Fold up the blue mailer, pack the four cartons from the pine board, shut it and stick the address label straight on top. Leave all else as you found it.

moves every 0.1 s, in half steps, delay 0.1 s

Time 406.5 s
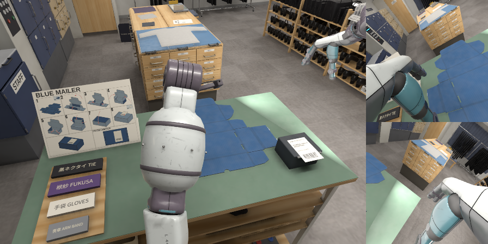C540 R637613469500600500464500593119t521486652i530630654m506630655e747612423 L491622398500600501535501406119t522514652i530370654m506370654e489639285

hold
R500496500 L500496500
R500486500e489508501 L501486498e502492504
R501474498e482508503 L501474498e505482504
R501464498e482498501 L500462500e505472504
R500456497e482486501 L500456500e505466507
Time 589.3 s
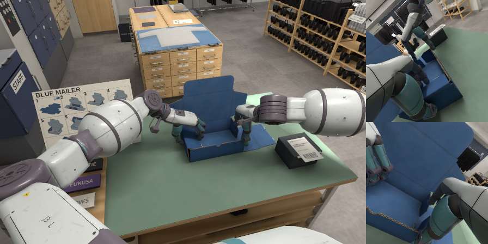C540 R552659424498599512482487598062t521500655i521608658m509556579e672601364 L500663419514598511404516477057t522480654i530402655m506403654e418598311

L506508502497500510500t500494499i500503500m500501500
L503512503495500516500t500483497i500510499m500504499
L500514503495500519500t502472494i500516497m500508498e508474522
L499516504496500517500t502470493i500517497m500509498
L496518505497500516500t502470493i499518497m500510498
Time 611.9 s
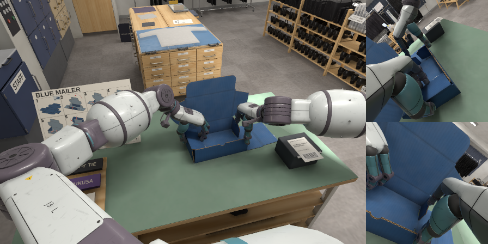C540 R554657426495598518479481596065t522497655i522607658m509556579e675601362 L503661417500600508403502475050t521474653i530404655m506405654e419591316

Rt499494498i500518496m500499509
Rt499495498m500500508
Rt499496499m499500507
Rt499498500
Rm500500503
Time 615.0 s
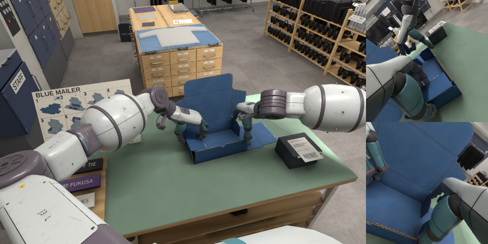C540 R554659428498600509480491598087t521486652i523633651m509554593e672600364 L502660416506599509404509473054t521479653i530405654m506405654e417593312

R499512504i500491503
R499512504i500489504 Lt501499500
R499512504i501487504
Rt501502501i501486504
Ri501487503 Lt500498500
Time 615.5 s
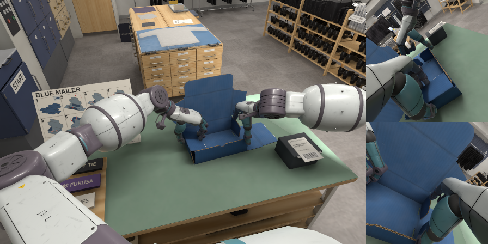C540 R554659429498600509480490598085t521485651i522627653m509554593e672600364 L502659416506599509404509473054t521480653i530406655m506406654e417593313

Rt501503501i501488503
hold
Ri501490502 Lt500498500
Ri501490502
L502502504t500498500
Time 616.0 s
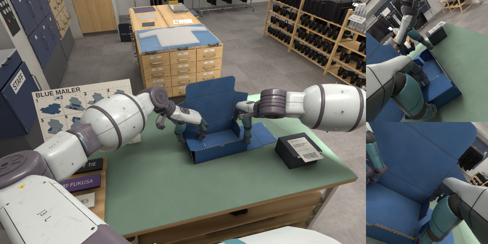C540 R554658429497599510480490598081t522486652i522622655m509554593e672600364 L502659416506599509404509473053t521479653i530406655m506406654e417593313

Li499500500
L501502506
Rt500502501 Lt500497499
hold
Li501500500
Lt500497500
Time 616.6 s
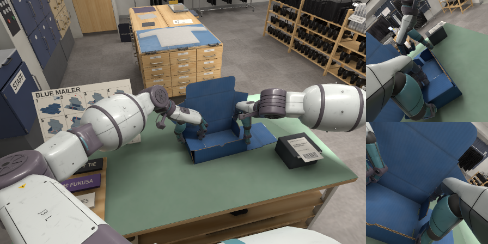C540 R553658429497599510481490598082t522486652i522622655m509554593e672600364 L502660417506599509404508473053t522479653i529406655m506406654e417593313

hold
Rt500502501
hold
Lt499496500
hold
Li500499500
hold
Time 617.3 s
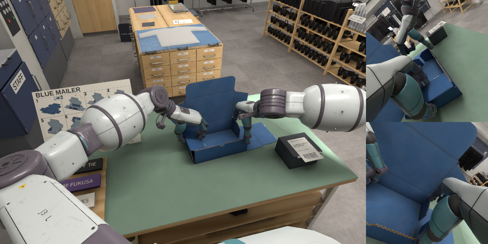C540 R553658429497599510481490598081t522486652i522622655m509554593e672600364 L502660417506599509404508473053t522479653i530406655m506406654e417593313

hold
hold
Rt499501500
Li500501500
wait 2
Ri500490502
hold
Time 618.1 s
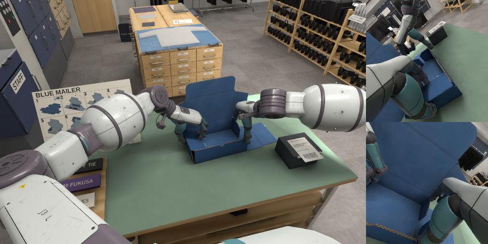C540 R553658429497599510481490598081t521487652i522622655m509554593e672600364 L502659417506599509404508473053t522478653i530405655m506406654e417593313

Rt500501500
hold
Lt499497499
Rt501501500i502491502
hold
Rt501502500
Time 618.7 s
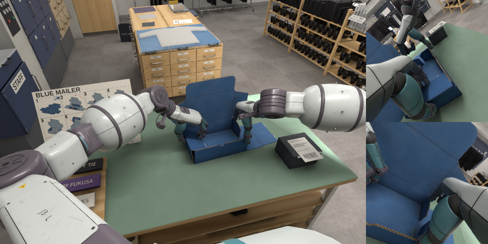C540 R553658429497599510480490598081t521487651i522622655m509554593e672600364 L502659417506599509404509473052t521478653i530405655m506406654e417593313

hold
Rt500503501 Lt499498500
Li500501500
Rt500504501
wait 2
R500514497i501490502
R500514497494500498500
R500512497496500499500 Lt500498500
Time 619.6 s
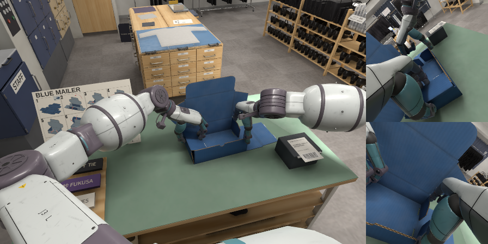C540 R553658429498599510481490598079t522489652i522622655m509554593e672600364 L502660417506599509404509473052t521478653i530406655m506406654e417593313

R500510497498500499500
Rt501503501
Li499501500
Ri501493501
hold
Ri500493501
Rt501503500
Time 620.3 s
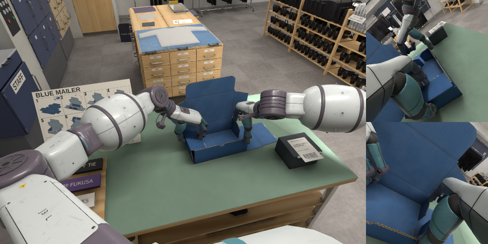C540 R553658429498599511481489597078t522489652i523620655m509554593e672600364 L502660417506599509404509473052t521478653i529406655m506406654e417593313

hold
Rt501502500 Li501500499
hold
Ri501492502
Li500499500
Li500499501
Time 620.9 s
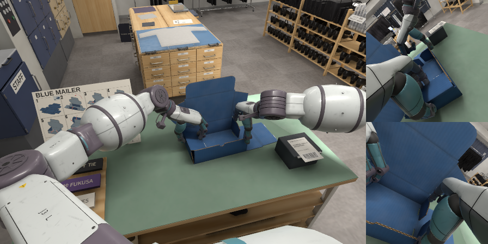C540 R553658429498599511480489597077t522490652i522620655m509554593e672600364 L502660417506599509404508473052t521478653i530406654m506406654e417593313

hold
Ri500493501
Ri500494501
Rt500502500 Li500501500
hold
Ri500495501 Lt501498500
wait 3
Ri501495501
Ri501496501
hold
Rt501501500
Lt500498500
Ri500496500
hold
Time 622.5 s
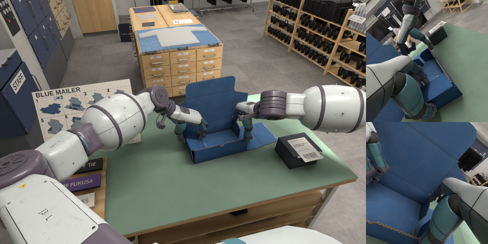C540 R553658428498599511480489597077t522490651i522620655m509554593e672600364 L502660417506599509404508473053t522478653i530405655m506406654e417593313

Ri500497500 Li500502499
Ri501495502
Rt502501500i501493502
Ri501494502
hold
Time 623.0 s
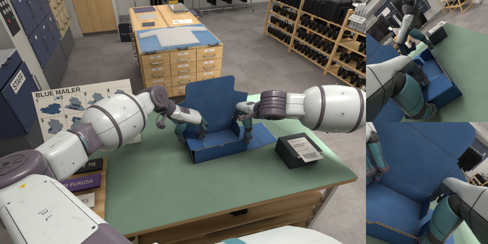C540 R553658428498599511480489597077t522490651i522621655m509554593e672600364 L502660417506599509404508473052t521478653i530407654m506406654e417593313

R500510500t502501501 Li500500501
R500512497i501496501
R499516494i500497500 Li500499501
R501518493i500497500
R502518494t501501500i500497501
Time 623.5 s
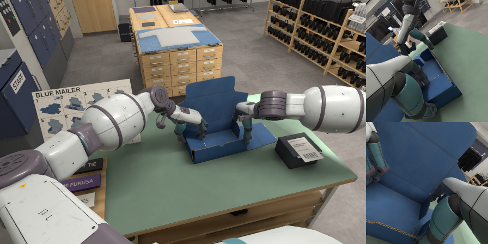C540 R553659428497599511481488597077t524490652i522621655m509554593e672601364 L502659417506599509404509473052t522478653i530406655m506406654e417593313

R501516496i501495501
Ri501493502
Lt500499500
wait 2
Ri502492502
Li500500499
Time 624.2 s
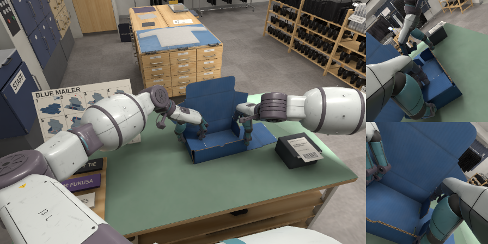C540 R554659427497599512481488597078t525491652i521624654m509554593e673601364 L502660417506599509404508473052t521478653i530406655m506406654e417593313

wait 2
R501514498i501492502
hold
Ri501491502 Lt500499500
hold
Lt499500500i500500501
hold
Ri501490502
Lt500500499
hold
Ri501489502
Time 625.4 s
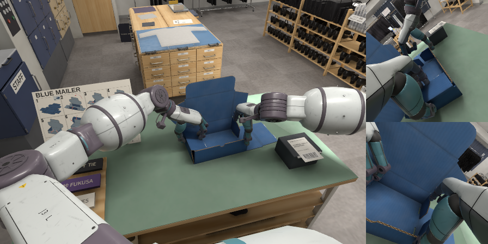C540 R554659427497599512481488597078t525491652i522624654m509554593e673601363 L502660417506599509404509473053t521478653i530406655m506406654e417593313

Li500500499
Ri500488503 Lt501500500
hold
Ri501488503 Lt500500501
Ri501489502 Li500499501
Lt500496500i500501500m500501500
Ri501490502 Lt500492499i500504500m500502500
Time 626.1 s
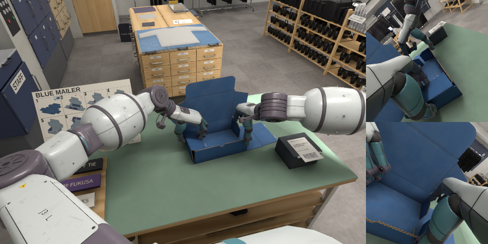C540 R554659427497599512481488597078t525490652i522623655m509554593e673601363 L502660417506599509404509473053t521479653i530405654m506406654e417593313

Li500505499m500503500
Li500504500
Lt500496500
Ri501489502 Lt500498500i500501500
Lt500499500i500499500
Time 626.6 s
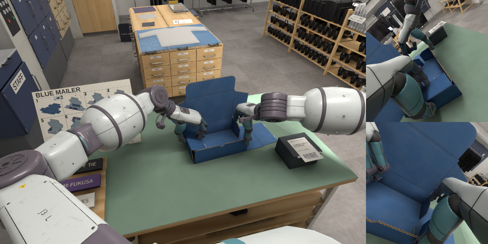C540 R554659427497599512481488597078t525490652i522623654m509554593e673601363 L502660417506599509404509473047t521476653i530409654m506408654e417593313

hold
Lt500499500m500499500
Lt500499500
hold
Lt500499500i500499500
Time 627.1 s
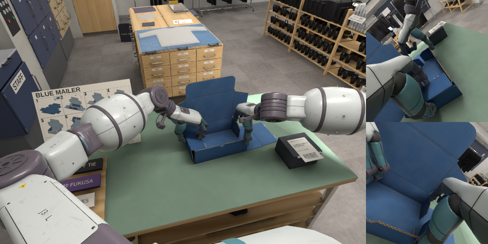C540 R554659427497599512481487597078t525490652i522623654m509554593e673601363 L502660417506599509404509473049t521477653i530408654m506408654e417593313

hold
Lt500499500
hold
Lt500499500
hold
Rt500501500
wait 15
L504504501
Rt499500500 L507506503
L510506503
L511506506
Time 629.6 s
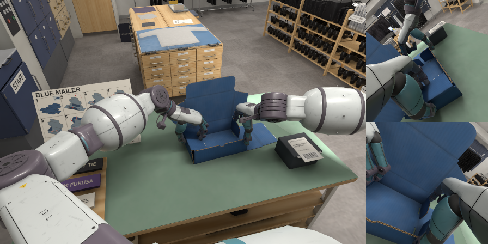C540 R554659427497599512481487597078t524491651i522623654m509554593e673601363 L503660417506599509404508473051t521478653i530407654m506408654e418593313

Rt500501500 L512508504
L510508503
Ri502489502 L510508503
L509508505
L507506503t501493499i500501500
